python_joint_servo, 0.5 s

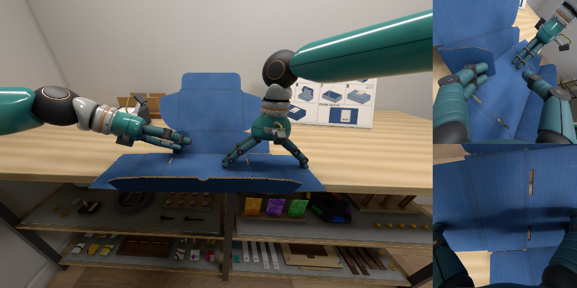R joints 77 38 -76 74 85 -81 -36, 502 -128 -3, -10 1 -100, 6 100 1, 126, tips 0 -102 125, 12 102 129, -12 103 128. L joints 47 51 -47 87 117 -41 59, 525 92 66, 25 -85 -46, -73 -47 49, 59, tips 0 39 146, 12 -36 146, -12 -38 147. Torso joints 485. Base. Head 0 30. Camera 198 -1 246, 87 0 -50, 0 -100 0
right.servo_j([1.343, 0.664, -1.318, 1.295, 1.489, -1.406, -0.621])
right.gripper.move(0.126)
right.move_thumb(0.000, -0.102, 0.125)
right.move_index(0.012, 0.102, 0.129)
right.move_middle(-0.012, 0.103, 0.128)
left.servo_j([0.813, 0.897, -0.820, 1.520, 2.042, -0.716, 1.026])
left.gripper.move(0.059)
left.move_thumb(0.000, 0.039, 0.146)
left.move_index(0.012, -0.036, 0.146)
left.move_middle(-0.012, -0.038, 0.147)
torso.move(0.485)
base.move(0.000, 0.000, 0.000)
head.move(-0.002, 0.519)

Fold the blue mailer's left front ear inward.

right.servo_j([1.350, 0.649, -1.337, 1.285, 1.474, -1.422, -0.615])
right.move_thumb(0.000, -0.101, 0.126)
right.move_index(0.012, 0.103, 0.128)
right.move_middle(-0.012, 0.096, 0.133)
left.servo_j([0.758, 0.987, -0.677, 1.320, 2.253, -1.112, 0.612])
left.move_index(0.012, -0.037, 0.147)
left.move_middle(-0.012, -0.037, 0.147)
torso.move(0.484)
